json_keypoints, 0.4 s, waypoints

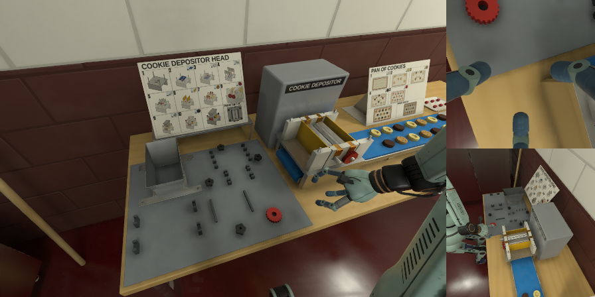R 287 -215 907, 45 40 -80, 72 -69 5, 64, tips 0 -40 146, 35 20 146, -35 20 146. Base. Camera 56 186 1437, 68 -21 -70, -29 -96 0
{"arm": {"points": [233.1, -263.5, 1002.5, 256.9, -185.8, 904.6, 317.2, -244.2, 909.0], "thumb": [0.0, -39.9, 146.1], "index": [34.7, 20.0, 146.4], "middle": [-34.6, 20.3, 146.1]}, "base": [0.0, 0.0, 0.000]}

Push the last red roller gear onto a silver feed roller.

{"arm": {"points": [259.7, -193.6, 1001.3, 247.7, -145.8, 884.0, 328.3, -166.7, 897.6], "thumb": [0.0, -40.7, 146.0], "index": [34.7, 19.9, 146.5], "middle": [-35.3, 20.5, 146.1]}, "base": [-0.2, -0.3, 0.000]}
